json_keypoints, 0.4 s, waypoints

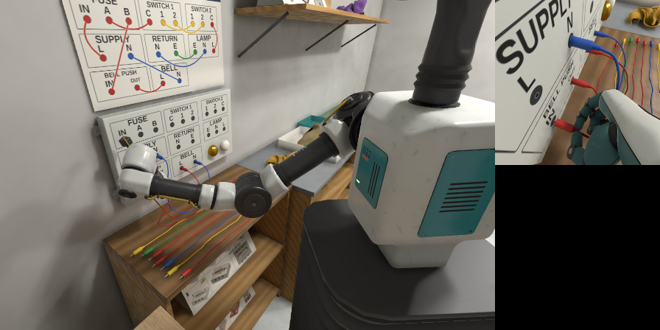R 628 -312 932, 53 -12 -84, -60 -76 -27, 0, tips 18 37 105, 20 53 107, 7 44 68, -10 40 61, -21 39 55. Base. Camera 320 383 1404, -4 -88 -47, -100 4 0
{"arm": {"points": [564.1, -298.3, 1032.5, 633.7, -304.5, 934.5, 621.8, -319.6, 929.0], "thumb": [18.1, 36.9, 105.3], "index": [20.3, 53.3, 107.3], "middle": [6.6, 43.7, 68.5], "ring": [-9.6, 40.1, 60.8], "little": [-20.6, 39.5, 55.2]}, "base": [0.0, 0.0, 0.000]}

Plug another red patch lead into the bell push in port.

{"arm": {"points": [573.3, -306.7, 1033.8, 643.4, -313.1, 936.1, 631.5, -328.2, 930.6], "thumb": [18.6, 43.6, 102.3], "index": [20.7, 46.2, 103.2], "middle": [6.6, 43.7, 65.0], "ring": [-9.6, 41.0, 57.6], "little": [-21.0, 40.7, 52.3]}, "base": [-0.2, 0.1, 0.000]}
